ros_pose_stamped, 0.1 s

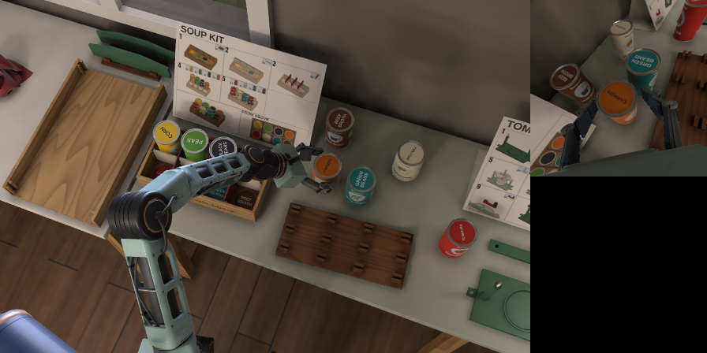R 642 -143 97, 42 -58 -70, -81 -59 1, 96. Camera -12 -242 1575, 37 15 -92, 26 -96 -6
pose: {position: {x: 0.6415, y: -0.1429, z: 0.0970}, orientation: {x: 0.823, y: -0.416, z: 0.343, w: 0.178}}
gripper: {position: 0.0959}

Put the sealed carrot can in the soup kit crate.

pose: {position: {x: 0.6422, y: -0.1442, z: 0.0950}, orientation: {x: 0.823, y: -0.415, z: 0.344, w: 0.177}}
gripper: {position: 0.0560}
